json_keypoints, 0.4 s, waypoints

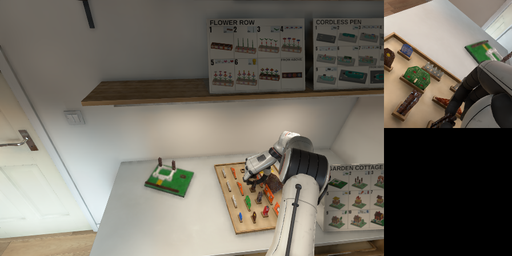R 630 -236 60, 0 0 -100, -3 100 0, 2, tips 25 48 154, 26 80 156, 9 62 98, -14 57 88, -30 57 79. Base. Camera 31 147 824, 84 -7 -54, -9 -100 0
{"arm": {"points": [630.0, -236.4, 180.5, 630.5, -247.2, 60.5, 630.0, -225.5, 60.5], "thumb": [24.7, 48.0, 154.0], "index": [26.0, 80.5, 156.1], "middle": [9.0, 61.8, 98.4], "ring": [-13.7, 57.0, 88.1], "little": [-29.9, 56.7, 78.9]}, "base": [0.0, 0.0, 0.000]}

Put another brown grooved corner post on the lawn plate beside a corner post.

{"arm": {"points": [630.2, -235.3, 201.2, 630.7, -245.4, 81.2, 630.1, -225.4, 81.2], "thumb": [25.7, 56.0, 151.0], "index": [27.1, 73.7, 153.7], "middle": [9.1, 61.8, 91.8], "ring": [-14.6, 58.1, 81.6], "little": [-29.8, 57.8, 74.7]}, "base": [0.0, -0.1, 0.000]}
